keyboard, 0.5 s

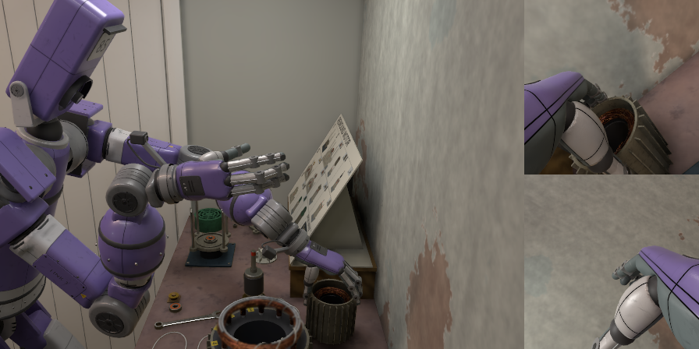R -4 258 784, 85 -17 49, 49 -10 -87, 96, tips 15 -12 123, 21 106 124, 4 106 125, -13 107 122. L 150 649 949, 17 98 -4, -96 17 20, 93, tips 16 7 124, 20 -102 124, 4 -100 126, -11 -100 122. Base. Camera 747, 0 35 94, 100 0 0

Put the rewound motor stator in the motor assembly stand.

L> a8 r44 w2 x15 ring 0 2 1
